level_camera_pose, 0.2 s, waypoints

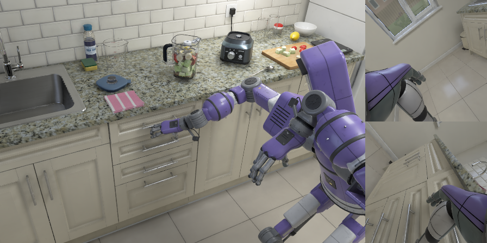R -49 1005 1301, -25 85 46, -97 -20 -15, 96, tips 15 -12 123, 21 106 124, 4 106 125, -13 107 122. L 270 658 715, 0 100 0, 89 0 46, 96, tips 15 12 123, 21 -106 124, 4 -106 125, -13 -107 122. Camera 1762, 2 57 82, 100 -4 0
R488751575475585546403480485096t500500500i500500500m500500500r500500500 L567664429500600500589500546096t500500500i500500500m500500500r500500500

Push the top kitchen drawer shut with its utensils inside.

R486751578475585546403479485096r500502500 L568664429
